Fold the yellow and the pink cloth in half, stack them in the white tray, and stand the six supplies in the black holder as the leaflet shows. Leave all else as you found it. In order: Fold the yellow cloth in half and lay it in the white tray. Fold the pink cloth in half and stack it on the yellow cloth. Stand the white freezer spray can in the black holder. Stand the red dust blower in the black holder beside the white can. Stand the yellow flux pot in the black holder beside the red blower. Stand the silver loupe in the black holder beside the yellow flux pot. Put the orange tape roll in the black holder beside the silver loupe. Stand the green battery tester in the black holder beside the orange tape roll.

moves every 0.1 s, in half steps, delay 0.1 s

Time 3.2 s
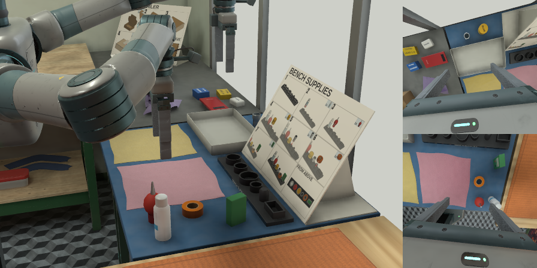C523 R475624525500600500519500402108e456568442 L516611654500600500520500402111e444557697

R483510593500544500460 L411526500500544500460
R480514611500554500460e576472600 L395534498498552499460
R477516622500558500481e580470615 L383540497498558499478
R477520629500562500500e578470625 L377544495499562502500e447526566
R477522630501564498500e574476630 L374546497499564502500e446524562
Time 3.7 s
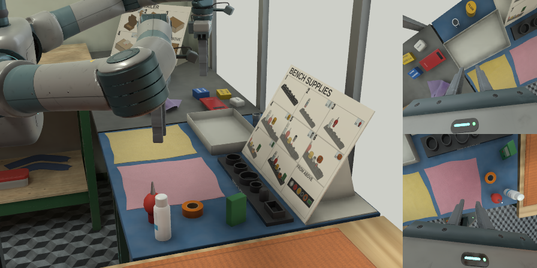C523 R472626544500600500487500401035e469564458 L498618653501600500487500401035e436560709

R477526629501564498500e569482635 L375548495499564502500
R475530628502564499500e560488637 L377552495499564502500
R476536626502564501500e552492636 L379558496499564502500
R476540624502564501500 L381562495499564502500
R479548623502564501500 L386568494499564502500
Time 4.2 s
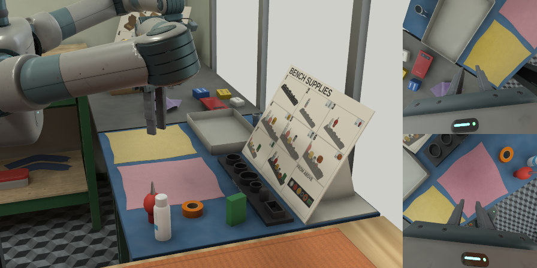C523 R467632570500600499446499416035e483559485 L474628653501600500446501416035e425566720

R478554618502564499500 L389576495499564502500
R480566611501564498500 L400584495499564502500
R483576601501564498500 L408590496499564502500
R484584583502558501500 L427592495499560502500
R487584563502552499500e513550574 L443590495499552502500
